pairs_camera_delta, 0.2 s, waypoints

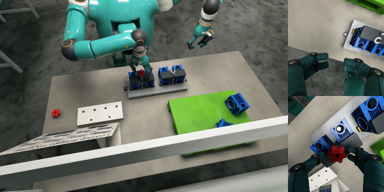R -19 -131 837, 2 50 86, 91 36 -22, 57, tips 0 -37 145, 12 37 147, -12 37 146. L 301 -281 852, 1 50 86, -91 37 -20, 33, tips 0 26 129, 12 -25 131, -12 -24 130. Base. Camera 822, -1 -50 -87

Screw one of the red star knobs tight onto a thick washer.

R: position x=+0 y=+1 z=-1 rotation rx=-0.2 ry=-13.9 rz=-23.4 grip=+1 thumb thumb_x=+0 thumb_y=-1 thumb_z=+0 index index_x=+0 index_y=+0 index_z=+0 middle middle_x=+0 middle_y=+0 middle_z=+0 | L: grip=-1 thumb thumb_x=+0 thumb_y=+0 thumb_z=+0 index index_x=+0 index_y=+0 index_z=+0 middle middle_x=+0 middle_y=+0 middle_z=+0 | base forward=+0 left=+0 turn_left=+0.0
